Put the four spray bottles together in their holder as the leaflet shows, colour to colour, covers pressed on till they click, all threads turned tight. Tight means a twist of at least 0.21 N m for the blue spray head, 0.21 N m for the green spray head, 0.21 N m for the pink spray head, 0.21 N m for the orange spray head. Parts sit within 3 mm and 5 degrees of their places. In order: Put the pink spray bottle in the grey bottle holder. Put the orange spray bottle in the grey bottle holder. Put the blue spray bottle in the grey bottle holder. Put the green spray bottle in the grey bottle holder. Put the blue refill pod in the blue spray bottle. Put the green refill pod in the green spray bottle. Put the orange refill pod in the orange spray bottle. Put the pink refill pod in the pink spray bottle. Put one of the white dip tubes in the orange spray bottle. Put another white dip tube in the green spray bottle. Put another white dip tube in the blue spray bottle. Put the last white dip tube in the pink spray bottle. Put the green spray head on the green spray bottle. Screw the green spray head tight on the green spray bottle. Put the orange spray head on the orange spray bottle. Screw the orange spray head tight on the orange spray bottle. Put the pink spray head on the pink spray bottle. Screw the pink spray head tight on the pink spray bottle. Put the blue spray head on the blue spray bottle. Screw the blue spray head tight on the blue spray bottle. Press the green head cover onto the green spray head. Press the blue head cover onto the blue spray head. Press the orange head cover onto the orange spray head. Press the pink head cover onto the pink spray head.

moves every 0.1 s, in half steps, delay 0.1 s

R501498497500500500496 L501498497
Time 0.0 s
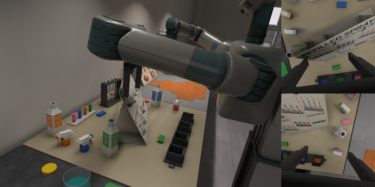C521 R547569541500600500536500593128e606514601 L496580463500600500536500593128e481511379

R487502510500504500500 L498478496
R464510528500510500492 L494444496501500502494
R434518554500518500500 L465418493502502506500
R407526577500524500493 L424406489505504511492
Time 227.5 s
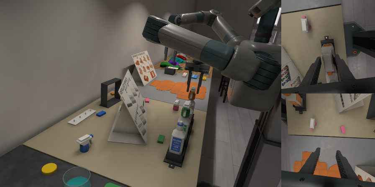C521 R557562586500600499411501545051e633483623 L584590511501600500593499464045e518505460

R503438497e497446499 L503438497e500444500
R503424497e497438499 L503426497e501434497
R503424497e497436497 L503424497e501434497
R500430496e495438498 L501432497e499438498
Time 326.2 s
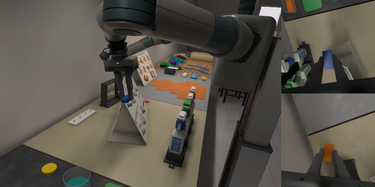C521 R470621596491599512567515427029e553513602 L492578435522598503410519538028e496493352

R641408422495480489500
R640410416495480489500
R636410411497480488500e556428535
R628408402497480488500e544430522
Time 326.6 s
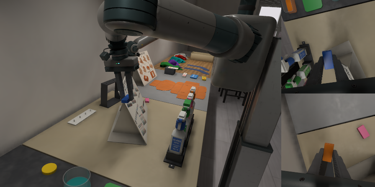C521 R490606584494599509575511434029e565500611 L493578435522598503410519538028e495493352

R620408394496480486500e527432508
R609408384496478486500e511436495
R599408377496478486500e495438483
R585408368499478487500
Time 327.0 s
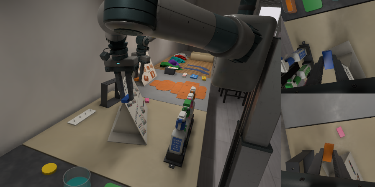C521 R507593568498600508582506443029e569489612 L493578435522598503410519538028e495493352

R575408361499480487500
R567410356499480487500
R561412352500480489500e440436430
R557416354500480489500e435436419
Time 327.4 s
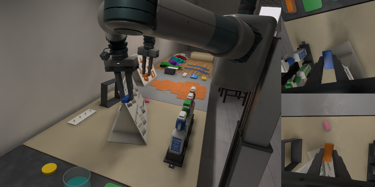C521 R519579547503600508588501452029e563479604 L493578435522598502410519538028e495493352

R552426358500480489500e434438413
R544462385499484492500e440468426
R531502419499488494500
R520522455
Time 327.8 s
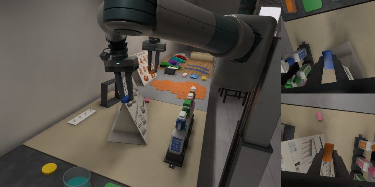C521 R526569526507599509592497461029e553472592 L492578435522598503410519538028e495493352

hold
hold
hold
hold
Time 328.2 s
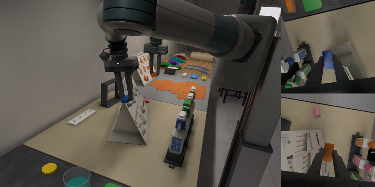C521 R527572523508599508593495463029e551474590 L492578435522598503410519538028e495493352

hold
hold
hold
R502500504
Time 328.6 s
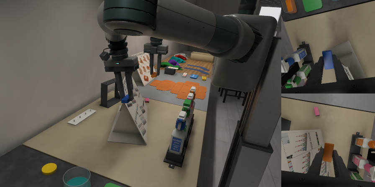C521 R527572522508599508593496463029e551474590 L492578435522598503410519538028e495493352

hold
R502500504
hold
hold
B498500500
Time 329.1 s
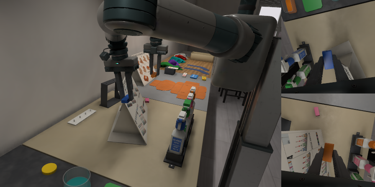C521 R527572523508599508593496463029e551474590 L492578435522598503410519538028e495493352

B489498500
B476496500
B462494500
B450493500
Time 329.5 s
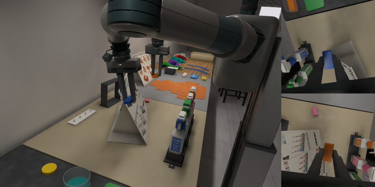C521 R534573521509599508593495463029e559474589 L500579433522597502410520538028e504493350

B442491500
B437490500
B436490500
B438491500
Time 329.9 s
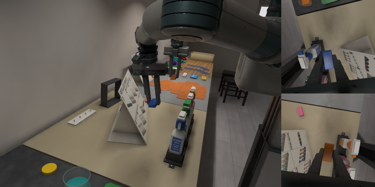C521 R561572515508599509593496463029e584474583 L527578427521598503410519538028e529493344

B444491500
B452492500
B463494500
B475497500
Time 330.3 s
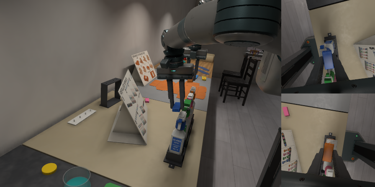C521 R582572511508599509593496463029e605474578 L547578423521598503409519538028e549493340

hold
R496502502499500498500
hold
hold
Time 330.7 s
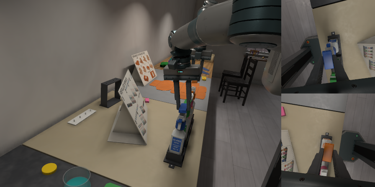C521 R583573510509599508593495463029e607474578 L548579422522598503410519538028e552493340

hold
hold
hold
hold
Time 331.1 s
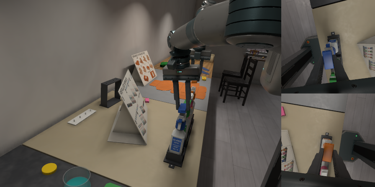C521 R584572510508599508593495463029e607474578 L550578422521598503410519538028e552493339

hold
hold
hold
hold
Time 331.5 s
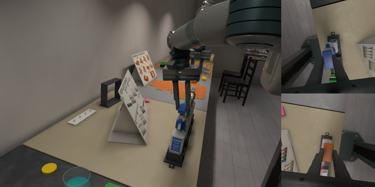C521 R583573510509599508593495463029e607474578 L549578422522598503410519538028e552493339

hold
hold
L502506504
L500514504
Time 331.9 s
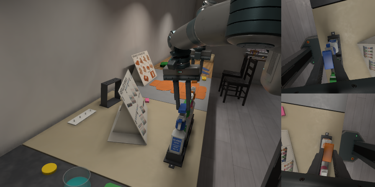C521 R584572510508599508593495463029e607474578 L549578422522598503410519538028e552493339

L500518504
L502518504
L503514501
L505510502
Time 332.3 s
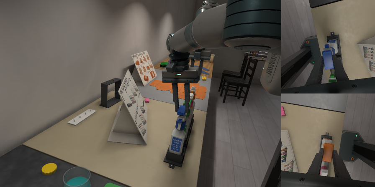C521 R584572510509599508593495463029e607474578 L549581422522598503410519538028e551494340

L508506503499498503500
L511504506500498504500
L511502506498498512500
L511502504498498520500
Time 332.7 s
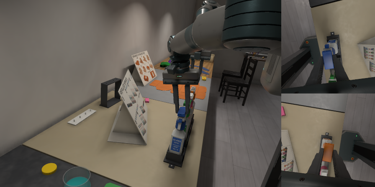C521 R584572510509599508593495463029e607474578 L550583423520598502409517537028e551494340

L508504503497498528500
L505504502496500530500
L503504501496500526500
L500504500498500520500
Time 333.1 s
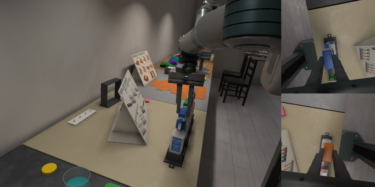C521 R584572510509599508593495463029e607474578 L550583423505600501407505537028e551493341

hold
L500502500
hold
hold
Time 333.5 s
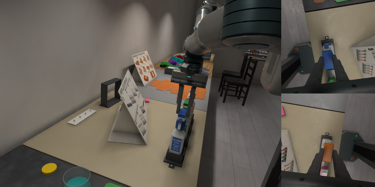C521 R584572510509599508593495463029e607474578 L550584423500600500407500536028e551494341

hold
L503504501
L503510501
L503516501
L503518501
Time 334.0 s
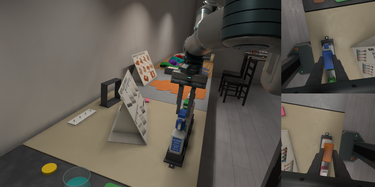C521 R584572510508599508593495463029e607474578 L550585423500600500407500536028e551494341

L502524499e494506507
L502526499
L504528498
L504526498
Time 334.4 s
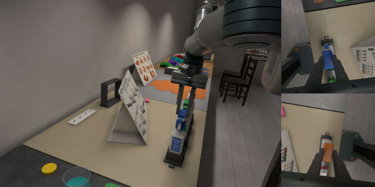C521 R584572510508599508593495463029e607474578 L550585423499600500407499537028e550493342

L503514497
L503502497
L503500497
L504500498
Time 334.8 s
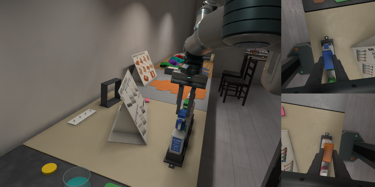C521 R584573510509599508593495463029e607474578 L550585423500600500407500536028e551493341

hold
L504500500
hold
hold
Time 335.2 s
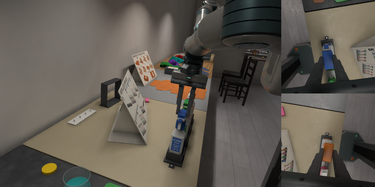C521 R584572510509599508593495463029e607474578 L550585423500600500407500536028e551493341

L503500501500500500517
hold
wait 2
R503502501 L503494501
R503518501 L503470501
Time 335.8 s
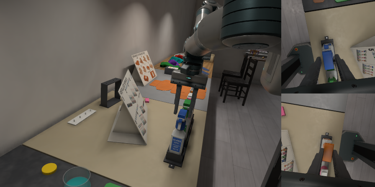C521 R584572510509599508593495463029e607474578 L550585423500600500407500536045e551493341

R503534501 L502442499
R503534501 L499408487
L493388473e536454467
L482398442
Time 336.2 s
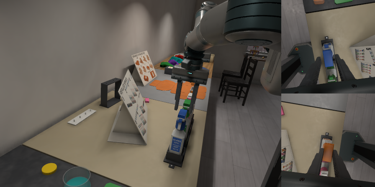C521 R583577510509599508593495463029e606477578 L549577422500600500407500537045e554489338

L472422419
L470458410
L474484420
L482496447
